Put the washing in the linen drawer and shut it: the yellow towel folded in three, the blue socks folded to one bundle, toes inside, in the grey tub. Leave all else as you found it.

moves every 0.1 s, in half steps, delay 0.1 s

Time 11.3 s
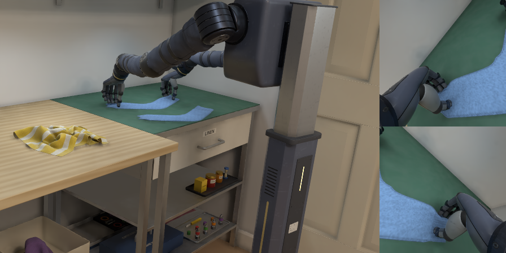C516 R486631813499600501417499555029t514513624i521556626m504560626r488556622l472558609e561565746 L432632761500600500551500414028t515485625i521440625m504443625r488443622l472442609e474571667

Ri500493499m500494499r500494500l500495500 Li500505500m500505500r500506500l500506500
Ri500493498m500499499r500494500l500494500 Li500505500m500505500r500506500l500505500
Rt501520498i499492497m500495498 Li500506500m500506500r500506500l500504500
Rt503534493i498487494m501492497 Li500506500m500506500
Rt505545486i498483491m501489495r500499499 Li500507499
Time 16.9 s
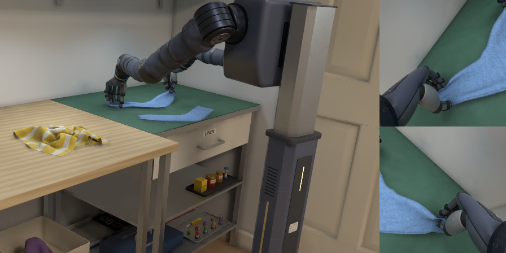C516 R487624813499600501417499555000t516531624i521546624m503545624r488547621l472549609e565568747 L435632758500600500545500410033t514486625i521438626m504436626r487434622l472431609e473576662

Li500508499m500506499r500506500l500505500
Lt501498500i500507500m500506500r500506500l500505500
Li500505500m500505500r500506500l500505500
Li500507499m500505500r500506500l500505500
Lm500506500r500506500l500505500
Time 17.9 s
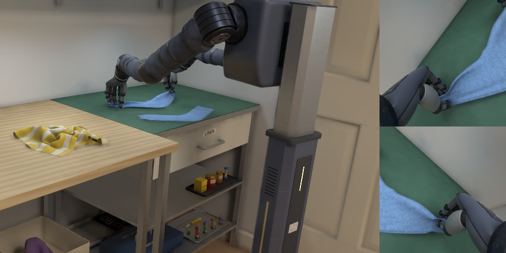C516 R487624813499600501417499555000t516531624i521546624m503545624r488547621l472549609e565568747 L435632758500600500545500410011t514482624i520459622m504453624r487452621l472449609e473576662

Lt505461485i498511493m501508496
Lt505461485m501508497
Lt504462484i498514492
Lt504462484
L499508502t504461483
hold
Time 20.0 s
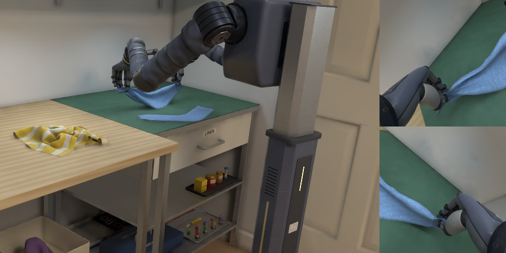C516 R495611804497600503421495561000t515531624i521546624m503545624r488547621l472549609e578580745 L443611751498600504554504416000t515472624i521456623m504456624r487453621l473451609e471581653

R554432446500510503500 L550434455502484501500e494510475
R560446442502508501500 L556448450502486501500
R565464439500506500500 L561464444500490500500
R570482433498504499500 L568484438
R575496429 L571498434
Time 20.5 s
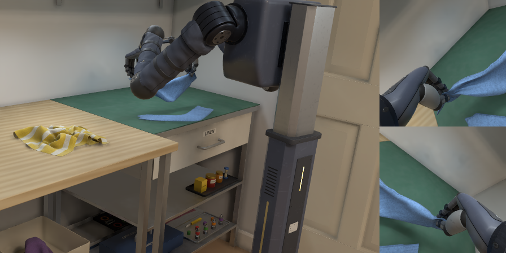C516 R510597789495600505426492567000t515531624i521546624m503545624r488547621l472549609e593588741 L457596738495600506564508423000t515472624i521456623m504456624r487453621l473451609e470585644

R576504427 L575504429
R576506427497502498500 L576506427
R576506427 L577508430497502498500
R576506427 L575508429e518522461
R576508425 L575508429e518520461
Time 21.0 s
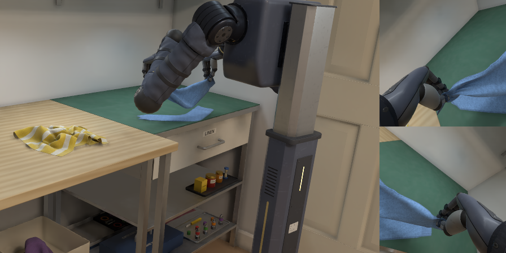C516 R531597769495600505427493568000t515531624i521546624m503545624r488547621l472549609e612596732 L477597718496600506564507423000t515472624i521456623m504456624r487453621l473451609e475594633

R573508428 L572508432
R562516442 L561516444
R545524461497502498500 L543526460496502499500
R518536486 L517538485
R494544508 L493544510
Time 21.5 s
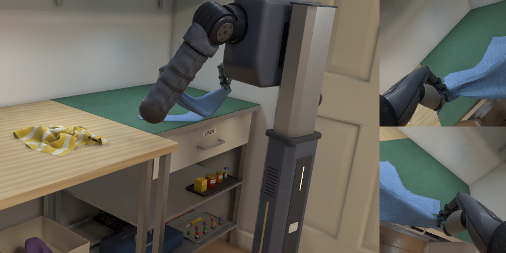C516 R546602754496600504427494569000t515531624i521546624m503545624r488547621l472549609e630599720 L492602703496600504563506423000t515472624i521456623m504456624r487453621l473451609e480599622

R474538528497498498500 L472538529498500499500
R460526542 L459526539497500498500
R456522547498500496500 L455522546498500496500
R457526545 L455526546498500496500
R460530542498500499500 L458532541e488490516
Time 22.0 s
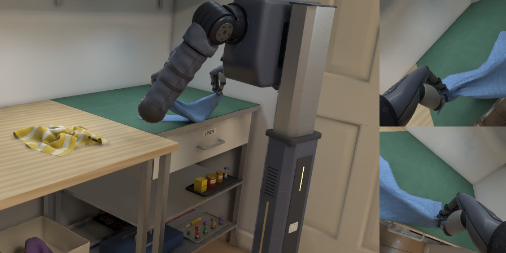C516 R538610763499600502427498568000t515531624i521546624m503545624r488547621l472549609e625600722 L484611713498600502563503422000t515472624i521456623m504456624r487453621l473451609e479599622

R465536539498500499500 L464534538498500499500e487490513
R469542534498500499500 L467540533
R473544532 L470544530498500499500
R476542527500500500500 L474544523
R481542521 L480542520
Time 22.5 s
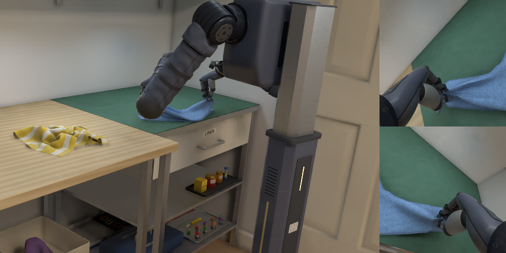C516 R529622774500600500427500568000t515531624i521546624m503545624r488547621l472549609e616600725 L474622723500600500563500422000t515472624i521456623m504456624r487453621l473451609e477597627

R485540519 L482540517
R488536516 L485536513
R491522508 L491522508
hold
R500500500
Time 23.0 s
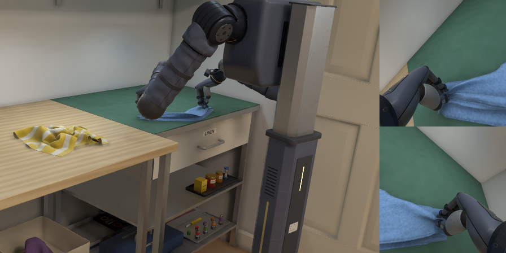C516 R526630777500600500427500568000t515531624i521546624m503545624r488547621l472549609e613600725 L470630726500600500563500422000t515472624i521456623m504456624r487453621l473451609e478597627

hold
hold
Rt504536484m502492495 Lt504463484
Rt503526490i499494496m501501498r499508502l498507501 Lt503473490i499505497m500497499r499492502l498493501
Rt500502499i500517503m500519503r499517502l497517502 Lt501495499i501481504m500478503r499479502l497480502
Rt499484501i501532502m500527502r499529501l500525501 Lt500514501i500471503m500469502r499472502l499472500
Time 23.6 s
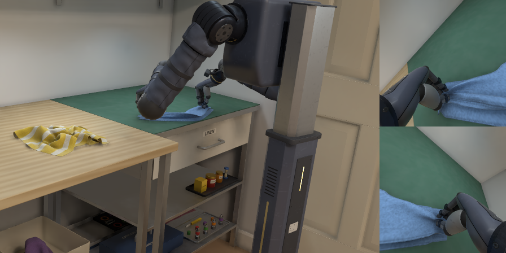C516 R526630777500600500427500568000t515532624i522547624m503546624r487549622l472550610e613600725 L470630726500600500563500422001t515471624i521455624m503455624r487451622l472450610e478597627

Rt499478502i500526501m501525501r500521499l501521500 Lt500521502i500470500m501476501r500477499l501479499
Rt500481501i499518499m501514499r501511499l501515498 Lt500519501m501486499r501488498
Rt500493500m501509499r501507499l502508498 L500500500t500507500m501493499r501494498l502493499
Rl501505499
Lt500499500
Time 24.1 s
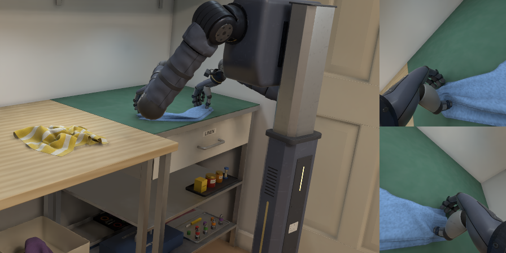C516 R526630777500600500427500568048t515514625i521578626m504576625r487576622l471579610e613600725 L470630726500600500563500422049t515486625i521421625m504423625r487422622l472421610e478597627

Lt500499500
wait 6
R500498500 L500498500
R500484500 L500484500
R500468500 L500468500
R500452500500496500500 L500452500500506500500
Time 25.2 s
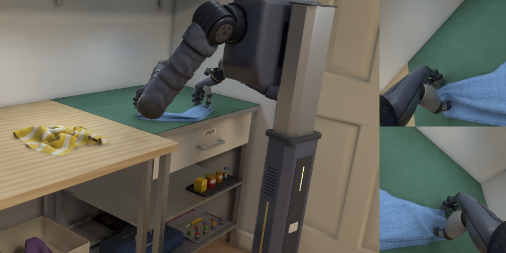C516 R526628777500600500427500568050t515514625i521579626m504579625r487580622l472582609e613600725 L470628726500600500563500422050t515486625i521420625m504421625r487420621l473418609e478597627

R501444498500488500500 L500446497500514500500
R503460500500468500500 L498460496500532500500
R506484499500450500500 L496484495500550500500
R507494498499440502500 L496494495501560498500
R505498496499436502500 L498498493501564498500
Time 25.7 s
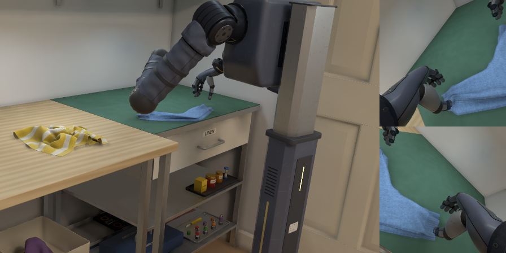C516 R526618777500600500411500545050t515514625i521579626m504579625r487580622l472582609e616595732 L470618725500600500538500408050t515486625i521420625m504421625r487420621l473418609e472593626

R504498498499436502500 L496498492503566500500
R505498496499438502500e500478530 L496498492501564498500
R505498496499438502500 L495498494501564498500
R506498499499436502500 L496498495501564498500
R506498499499436502500 L496498495501564498500
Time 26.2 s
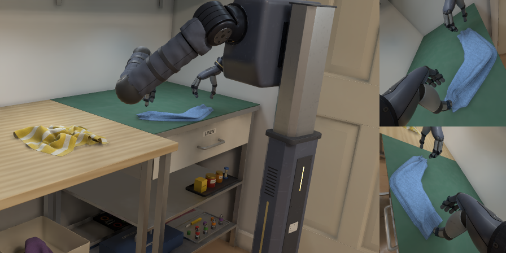C516 R528618776499600499401499487050t515514625i521579626m504579625r487580622l472582609e618588742 L469618723500600501479501402050t515486625i521420625m504421625r487420621l473418609e461585621

R505498496499438502500 L496498495501564498500
R505496496499438502500 L498498493501564498500
R504496498499436502500 L498498493501564498500
R504498498499436502500 L496498495501564498500
R504498498499438502500 L496498495500566500500
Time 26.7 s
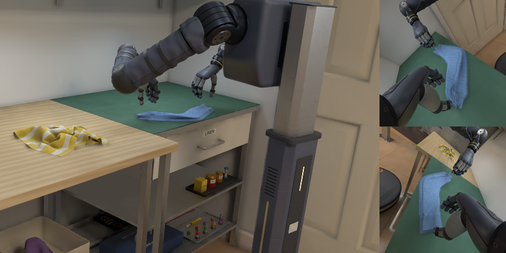C516 R529617775498600498425497433050t515514625i521579626m504579625r487580622l472582609e609582749 L469617721502600502427503432050t515486625i521420625m504421625r487420621l473418609e456578628

R504498498500438500500 L496498495500566500500
R505498496502442501500 L496498495502560501500
R504498498500464500500 L498498496500536500500
L500498497500512500500
R501498498500498500500
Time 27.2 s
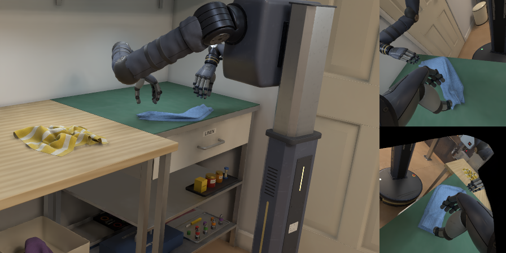C516 R530617774499600497462496407050t515514625i521579626m504579625r487580622l472582609e598576754 L468617720503600501404504473050t515486625i521420625m504421625r487420621l473418609e456573640

hold
R500504500 L500504500
R500522500 L502522501
R500540500 L502540501
R500548500 L503548500
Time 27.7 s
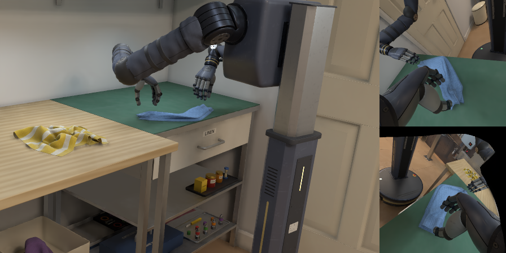C516 R530620774499600497463496407050t515514625i521579626m504579625r487580622l472582609e598576754 L468620720503600501404503473050t515486625i521420625m504421625r487420621l473418609e457574640

R498546499 L503546500
R500538497 L502538501
R500530500 L500530500
R500526500 L500526500
R500524500 L500524500
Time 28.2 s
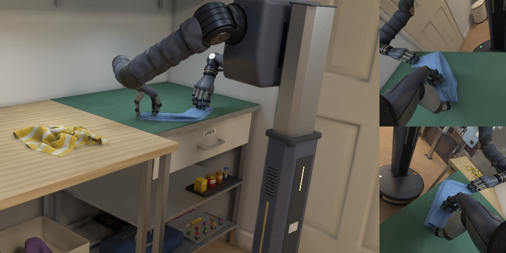C516 R530630774499600497463496407050t515514625i521579626m504579625r487580622l472582609e596579751 L469630720503600501404503472050t515486625i521420625m504421625r487420621l473418609e460577641

R501516498 L500514500
Lm499499501
Li500500501
Rt500501500
Rt500506500i500496500m500497501r500496500l500497500 Lt500496500i500504501m500503501r500504500l500503500
Ri500495500m500496501r500495500l500496500 Lt500495500i500505500m500504501r500505500l500504500
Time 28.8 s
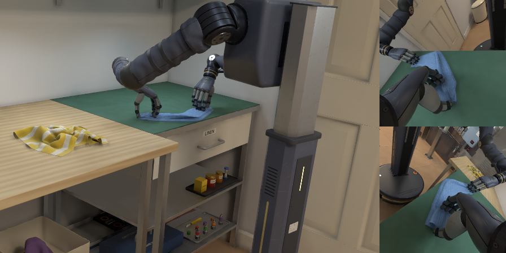C516 R530631774498600497463497407050t515513625i521579625m504579625r487580622l472582609e596579751 L469631720503600502404504473050t515486625i521421626m504422625r487420621l473418609e460577642

Ri500495500m500495500r500495500 Li500506500m500505500r500505500l500504500
Ri500495500m500495500r500495500l500496500 Lt500495500i500507500m500505500r500505500l500504500
Rt500506500i500495500m500495500r500495500l500496500 Lt500495500m500505500r500505500l500504500
Ri500494500m500495500r500495500l500496500 Li500502500m500505500r500505500l500504500
Rm500494500r500495500l501496500 Lt500495500m500505500r500505500l500504500
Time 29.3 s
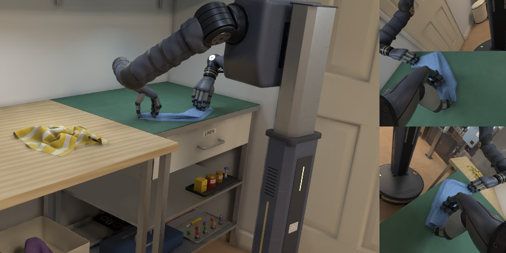C516 R530631774498600497463496407046t515515625i521577626m504576626r487573622l472575609e596579751 L469631721504600502404504473041t515481625i521424626m504425625r487428621l473424609e461578642

R500514503t500507500i500497500r500495500l501495500 Lt500495500i500501499m500506500r500505500l500504500
Ri500499499m500497499r500494500l500495500 Lt500494500m500501500r500505500l500505500
Rt500508499m500499499r500494500l500495500 Lt500494500r500505500l500505500
Rt500508499r500494500l500495500 Lt500494500i500501500r500505500l500505500
Rt501516497i500492499m500496499r500503500l500502500 Lt500493499i501500500m500501500r500505500l500505500
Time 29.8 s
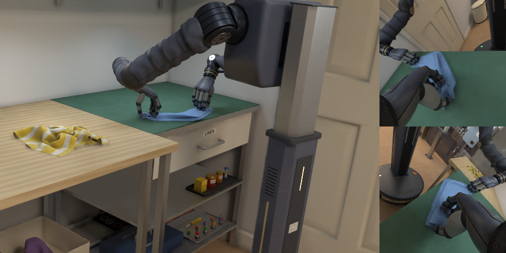C516 R530631774498600497463496407041t514519625i521576625m504573625r487565622l472568610e596579751 L469631721504600502404504473036t515476625i521424625m504426626r487436621l472431609e461578642

Rt503529491i500484497m500491498 Lt500492499m500501500r500505500l500505500
Rt504537485i500478495m501488497 Li500501500r500505500l500505500
Rt503527488i499479495m501489497r500501500l500499500 Lt500495500m500501500r500505500l500505500
Rt502514494i499484496m500491498r500498500l500496500 Lt500496500r500505500l500506500
Rt501509497m500491498r500497500l500495500 Lt500496500r500505500l500506500
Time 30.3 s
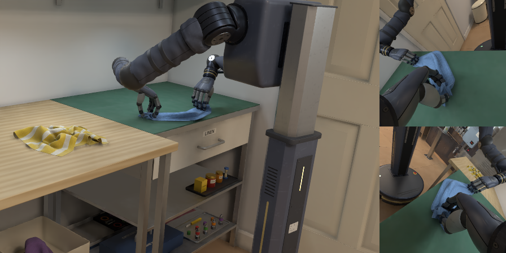C516 R530632773498600496463496407000t517550615i521565623m504566623r487566622l472570610e596579751 L469631721504600502404504473028t515467624i521423625m504425625r487443622l472439609e461578642

Rt501510496i500484495m500491498r500496500l500496500 Lt500495500m499500500r500505500l500506500
Rt502512495i500483495m500490498r500496500l500496500 Lt500495500r500505500l500506500
Rt502512494 Lt500494500r500505500l500506500
Rt502513493i499482494m500490497r500497500l500497500 Lt500494499i500501500
Rt502514493i499481494m501489497r500497500l500497500 Lt500492499i500501500m501500500
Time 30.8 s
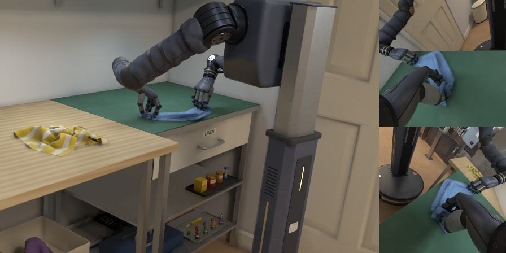C516 R530631773498600496463496407000t517550617i521564625m504563624r487561621l472563610e596579751 L469631720504600502404504473025t515464625i521422626m503424625r487451622l472449610e461578641

Lt500491499
Rt502515492i500480493 Lt500492499i500501500
Rt502516492m500489496r500498500l500499500
Rm500488496 Lt501494497i500504499m500501500r500486501l499490501
Rl500499500 Lt502481491i500512498m500505499r501476500l501476500
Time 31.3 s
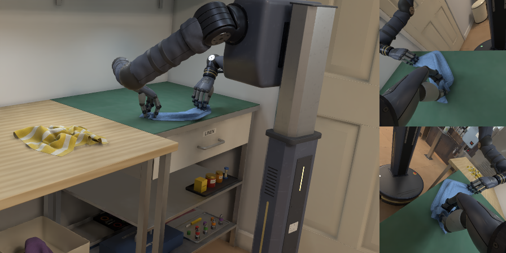C516 R529631773498600496463496407000t518550618i522564625m504562625r487558622l472560610e596579751 L469631720504600502404504473017t515455625i521422625m504424625r487452622l472451610e461578642

Rt501517491i498479492r500498500l501499500 Lt504471483i500519496m500509498
Rm500488495l501499500 Lt504473483i500520496m500509498
Rl500499500 Lt503480486
Lt503481487
hold
R504512505 Lt503482488
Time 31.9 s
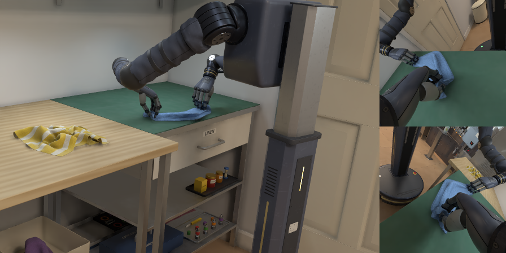C516 R530631773498600496463495407000t517550618i521564625m503562625r487557622l472558610e596579751 L469632721504600502404504473001t516442618i521425625m504426624r488429622l473427610e461578642

R504504505 L496500499
R502492504i499478492 L496490499
R502480504l500499500 L497478500
R500470503t502518490m501488495r500499500 L498468499
R500478500 L500476497t503481487
Ri499478491
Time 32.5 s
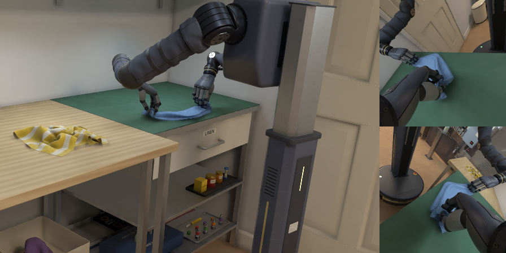C516 R530627774499600497463496407000t517550618i521564626m503560625r487556622l472557610e597578752 L469627721503600501404503472001t516442619i521426625m504427624r488428622l473427610e459577641

Rr500499500
R502500501
hold
hold
R500500500
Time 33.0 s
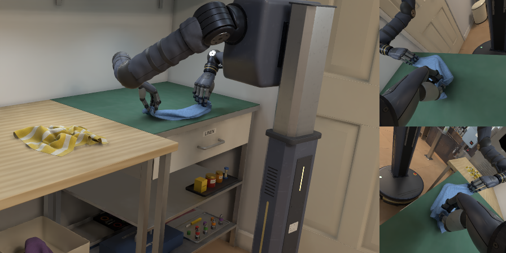C516 R530626774499600497463497407000t517550618i521564626m504560625r487555622l472557610e597578752 L469626720503600501404503472001t516442619i521426625m504427624r488428622l473427610e459576641

Ri499477491 L502500501
R499502502490500503500 L520488510499492504500
R500502503478500509500 L540474521495484509500
R502502504474500510500l500499500 L552468527495480514500e500494507
R502502504477500510500 L557468531493478515500
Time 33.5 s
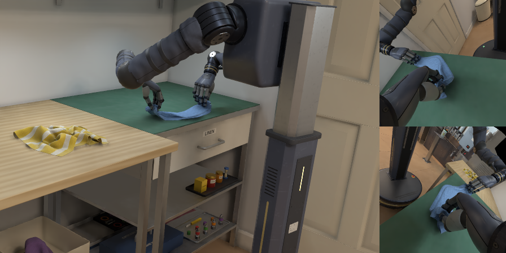C516 R530626774495599487463486408000t517550618i520563626m504559625r487554622l472557610e594577752 L474623723499600499406498465001t516442619i522426625m504427624r488428622l473427610e459576641

R503502502482500507500 L557474531493480515500
R502502501489500504500 L557482534493482515500
R500500500493500502500 L557490534493484515500
R500500500 L557498534492486514500
L553508533492488514500
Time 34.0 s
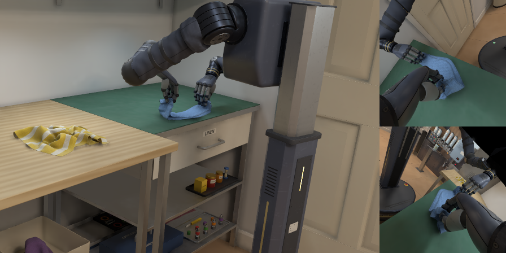C516 R530627774490596475464473411000t517550618i520563626m504559625r487554622l472556610e591576753 L488618731486599492414484451000t516442619i522426625m504427624r488428622l473427610e462575648

L547516531493490512500
L539526528494492511500
L533532526494492511500
L530536526493492510500
L529536525494492508500
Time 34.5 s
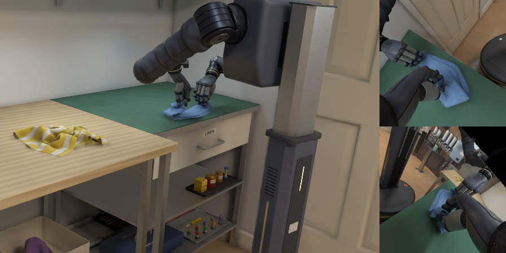C516 R530627774490596474464473411000t517550618i520563626m504559625r487554622l472556610e591576753 L499623739476596483422471445000t516442619i522427625m504427624r488428622l473427610e471575660

L521524516498496506500
hold
Lm501508498
L498500499
Lr500501500
